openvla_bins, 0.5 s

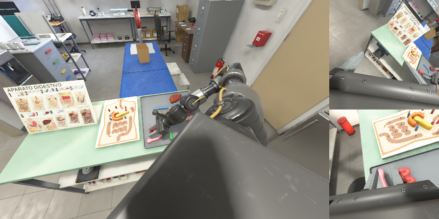R -82 130 639, -71 52 47, -12 -75 65, 33. L -526 332 73, -36 -10 93, 71 -67 20, 110. Base. Head -50 49. Camera 1488, 0 -66 -75

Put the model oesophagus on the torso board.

143 143 130 126 95 106 78 128 128 128 128 128 128 255 128 128 128 128 128
